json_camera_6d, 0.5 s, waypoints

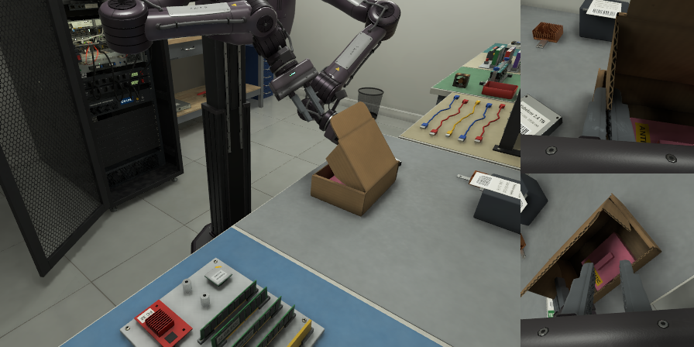R 133 -150 872, 54 84 6, -84 54 -4, 24. L 310 -77 992, 76 56 -34, -59 37 -72, 2. Base. Camera 520, 0 -87 -50
{"right": {"position": [0.133, -0.150, 0.872], "rotation": [0.061, 0.028, -0.998, -0.842, 0.538, -0.037], "gripper": 0.024}, "left": {"position": [0.310, -0.077, 0.992], "rotation": [0.278, -0.743, -0.609, -0.593, 0.365, -0.717], "gripper": 0.002}, "base": [0.000, 0.000, 0.000]}

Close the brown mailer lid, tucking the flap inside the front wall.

{"right": {"position": [0.193, -0.193, 0.850], "rotation": [-0.207, 0.480, -0.852, -0.841, 0.357, 0.406], "gripper": 0.064}, "left": {"position": [0.311, -0.077, 0.992], "rotation": [0.273, -0.746, -0.607, -0.592, 0.367, -0.718], "gripper": 0.003}, "base": [0.000, 0.000, 0.000]}
